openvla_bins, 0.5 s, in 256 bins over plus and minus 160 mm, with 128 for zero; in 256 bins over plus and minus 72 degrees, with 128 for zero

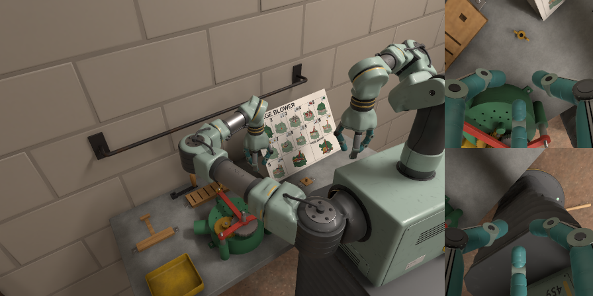R 393 6 870, 10 80 59, 69 37 -62, 29, tips 0 -23 146, 20 11 146, -20 11 146. L 134 60 1097, 11 80 59, 95 -25 17, 36, tips 0 26 146, 22 -13 147, -23 -13 147. Base. Camera 876, -10 -80 -59

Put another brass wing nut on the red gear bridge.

129 128 128 128 128 128 52 128 128 128 128 128 128 128 128 128 129 128 128 128 128 128 65 128 128 128 128 128 128 128 128 128 128 64 154
